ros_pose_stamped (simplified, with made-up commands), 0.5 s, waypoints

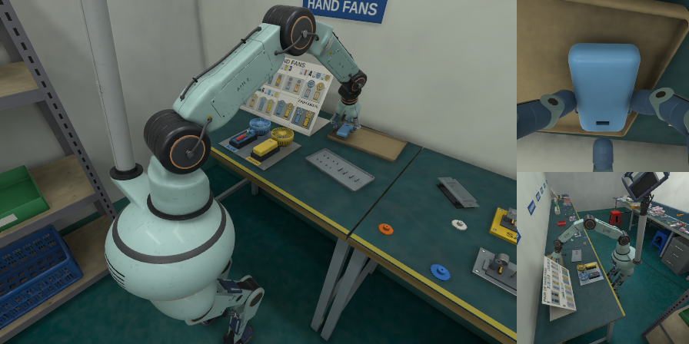R 690 -76 44, 41 9 -91, 25 95 21, 47, tips 0 -32 146, 28 17 146, -25 15 145. Base. Camera -263 -483 572, 56 54 -63, 70 -72 0
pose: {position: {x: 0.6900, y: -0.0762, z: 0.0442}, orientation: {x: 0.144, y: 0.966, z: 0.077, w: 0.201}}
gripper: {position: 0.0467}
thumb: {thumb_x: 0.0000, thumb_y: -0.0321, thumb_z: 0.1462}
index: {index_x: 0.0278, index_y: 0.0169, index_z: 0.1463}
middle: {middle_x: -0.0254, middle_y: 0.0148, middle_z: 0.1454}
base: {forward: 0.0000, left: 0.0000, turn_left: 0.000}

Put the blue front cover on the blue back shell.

pose: {position: {x: 0.6759, y: -0.0799, z: 0.0618}, orientation: {x: 0.148, y: 0.965, z: 0.077, w: 0.201}}
gripper: {position: 0.0318}
thumb: {thumb_x: 0.0000, thumb_y: -0.0299, thumb_z: 0.1456}
index: {index_x: 0.0255, index_y: 0.0141, index_z: 0.1455}
middle: {middle_x: -0.0250, middle_y: 0.0147, middle_z: 0.1452}
base: {forward: 0.0000, left: 0.0001, turn_left: 0.000}
